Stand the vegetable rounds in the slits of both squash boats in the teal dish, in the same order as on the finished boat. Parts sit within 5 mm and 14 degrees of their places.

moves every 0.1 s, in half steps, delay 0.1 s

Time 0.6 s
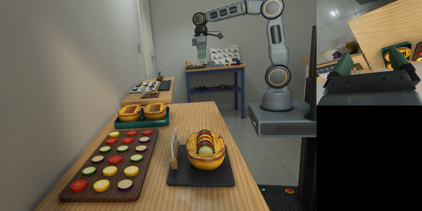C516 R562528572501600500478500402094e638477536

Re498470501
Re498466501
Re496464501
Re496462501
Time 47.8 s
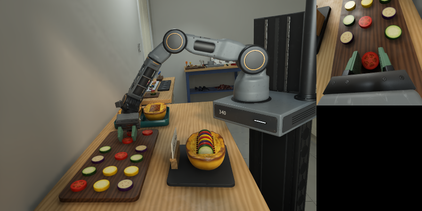C516 R462591464494554416400500507046e521502496

hold
R500490500512500498500
R499474503524500496497
R498452518537500496500
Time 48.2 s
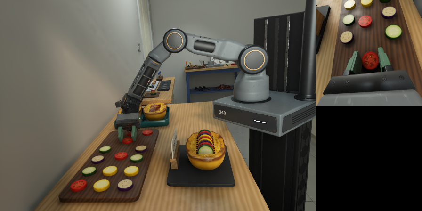C516 R462591464494557418400500507044e521500496

R498438539546500497500
R497434566550500498500
R495442590552500497500
R492454606552500497500
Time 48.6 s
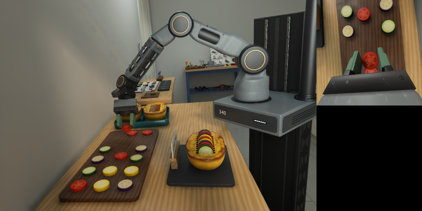C516 R462579473496580440400500507043e528485493

R492466615551500495500
R493480618551500495500
R494488620553500495500
R494496620554500497500
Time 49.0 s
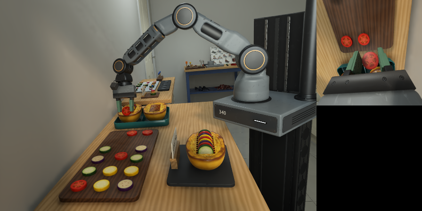C516 R460571497498597475400500507043e532479496

R495502622554500497500
R493510616552500497500
R493516606551500495500
R497522585547500497500
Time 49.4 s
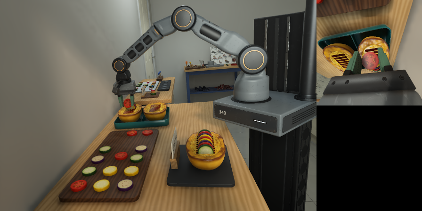C516 R459571520500600509400500507043e531482499

R498524564539500497500
R499522540525500498500
R499518522512500498500
R501512508
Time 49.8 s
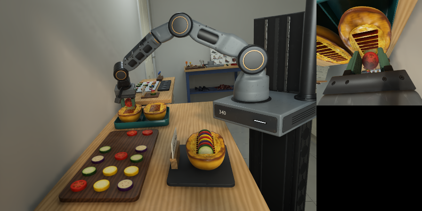C516 R458576537503591540400500507043e528487500

hold
hold
hold
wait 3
R501500504498500501500
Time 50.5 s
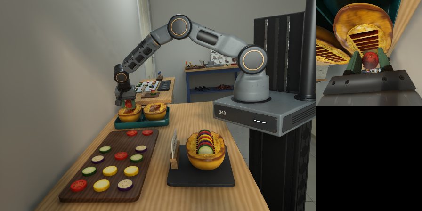C516 R458577538503591542400500507043e527488500

R503500508496500501500
R502506506496500501500
R501514502
R500518500
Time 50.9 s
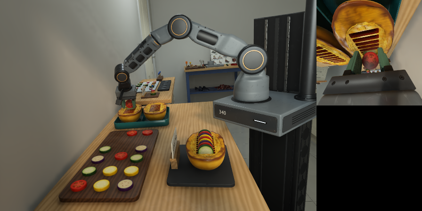C516 R459578539502592540400500507043e527488501

R500516500497500499500
R499510498485500501500
R499506498471500501500
R499506498465500503500
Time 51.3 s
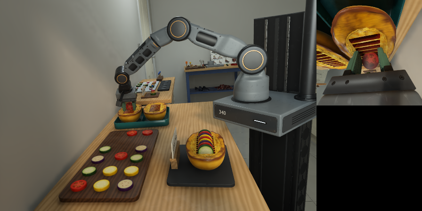C516 R459581539502594533400500507043e527490502

R501506496463500504500
R501506496465500501500
R499508496466500501509
R499508498477500501500
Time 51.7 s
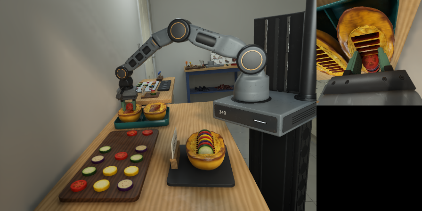C516 R459582538501600510400500507043e528491508

hold
hold
hold
hold
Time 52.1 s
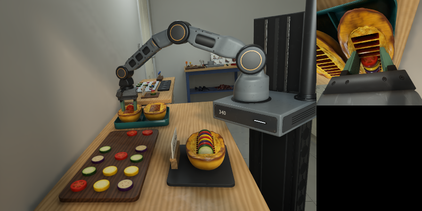C516 R459583538500600500400500507052e528493510

hold
hold
hold
R500486500500500500506
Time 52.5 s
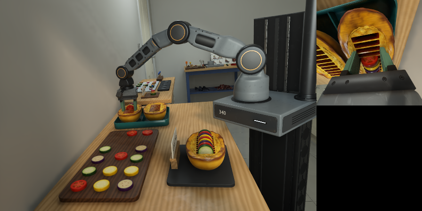C516 R459583538500600500400500507052e528493510

R500472494
R504464467494500500500
R507464434485500501500
R510474406479500501500
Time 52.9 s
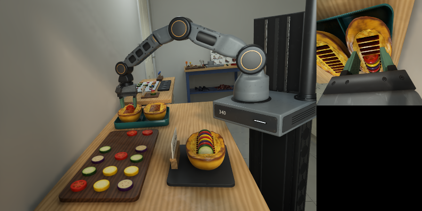C516 R459577533500600496400500507057e529490509

R512482384477500501500
R513488375475500502500
R513492375475500502500
R513496375475500500500
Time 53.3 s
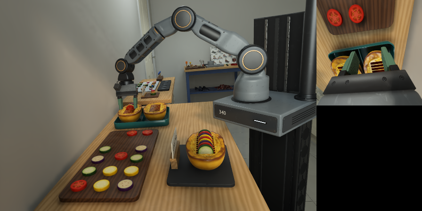C516 R462573508498598479400500507058e532481501

R513496375473500501500
R513498375473500503500
R513500375475500502500
R513502375475500502500
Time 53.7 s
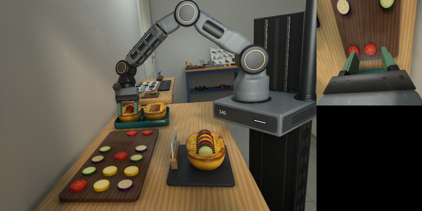C516 R464572484497593463400500507058e534477492

R513502375473500501500
R513504377473500501500
R513508375473500503500
R513510375473500503500
